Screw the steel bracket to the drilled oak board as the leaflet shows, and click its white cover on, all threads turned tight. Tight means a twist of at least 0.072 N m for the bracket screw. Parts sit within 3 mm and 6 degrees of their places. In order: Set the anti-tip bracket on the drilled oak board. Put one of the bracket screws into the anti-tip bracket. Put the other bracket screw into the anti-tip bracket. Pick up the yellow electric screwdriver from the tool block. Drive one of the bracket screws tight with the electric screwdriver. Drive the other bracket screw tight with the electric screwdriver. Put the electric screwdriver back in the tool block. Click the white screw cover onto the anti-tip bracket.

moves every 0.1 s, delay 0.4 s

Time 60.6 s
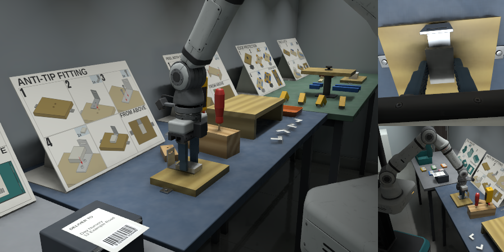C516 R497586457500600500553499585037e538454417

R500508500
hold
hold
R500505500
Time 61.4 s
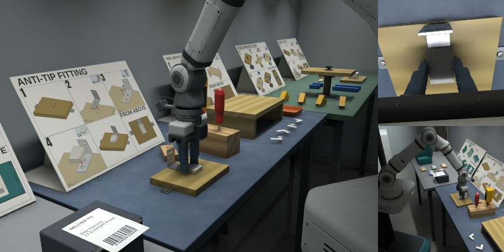C516 R497586457500600500553500585037e538455418

hold
hold
R500499500
hold
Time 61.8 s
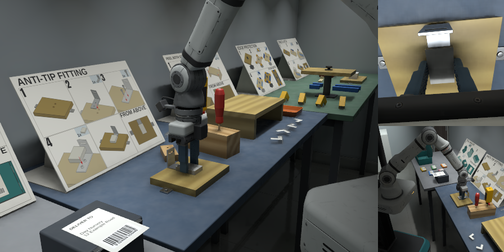C516 R497586457500600500553500585037e538455418

hold
hold
R500500500
hold
hold
hold
R500500500500500500517
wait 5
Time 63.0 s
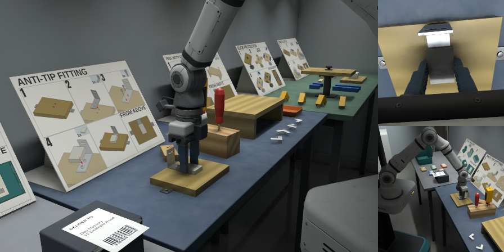C516 R497586457500600500553500585040e538455418

R500497500
R500485500
R500471500
R500459499
R500455499
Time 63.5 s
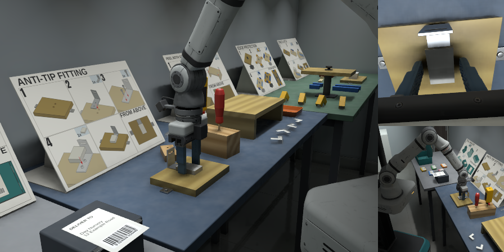C516 R497586457500600500553500585054e538455418

R500457500
R500462500
R500471500
R500479500
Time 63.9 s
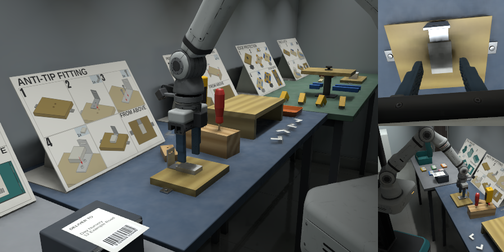C516 R497574457500600500553500585054e543447413

R500489500
hold
hold
hold
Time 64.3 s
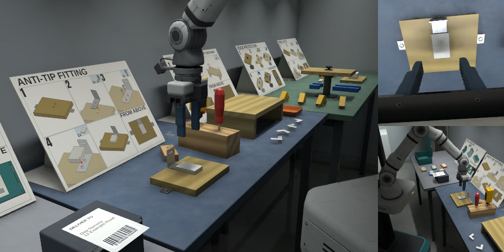C516 R497560457500600500553500585054e548441408

hold
hold
hold
hold
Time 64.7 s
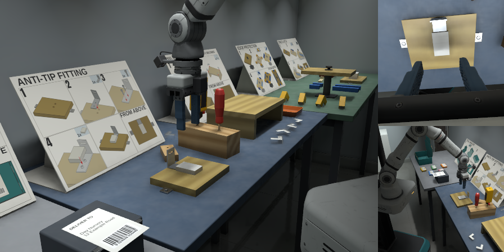C516 R497558457500600500553500585054e548441408

hold
hold
hold
hold
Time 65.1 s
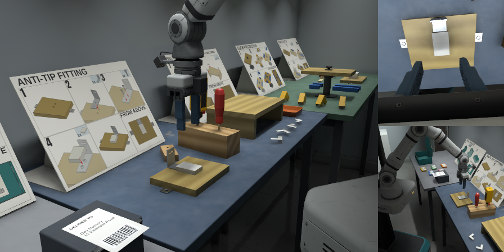C516 R497558457500600500553500585054e548441408

hold
hold
hold
hold
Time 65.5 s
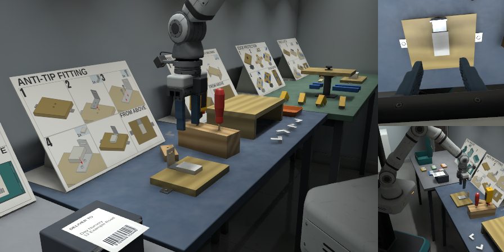C516 R497558457500600500553500585054e548441408

done
